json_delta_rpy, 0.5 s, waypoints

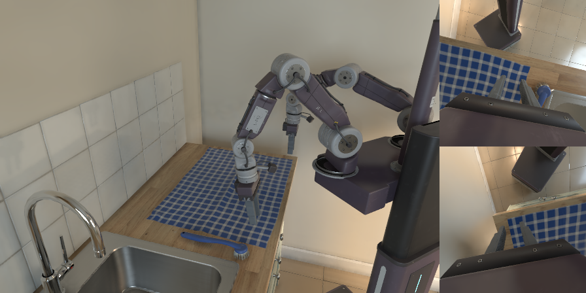R 497 14 64, 1 -1 -100, -71 70 -1, 37. L 119 461 79, -13 -13 -98, -71 71 0, 37. Camera -604 945 744, 81 -40 -43, -45 -89 -1

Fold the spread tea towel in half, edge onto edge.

{"right": {"position": {"x": -0.1, "y": 0.2, "z": 0.0}}, "left": {"position": {"x": -35.3, "y": -30.3, "z": -11.6}, "rotation": {"roll": -2.5, "pitch": 2.5, "yaw": -0.1}}}
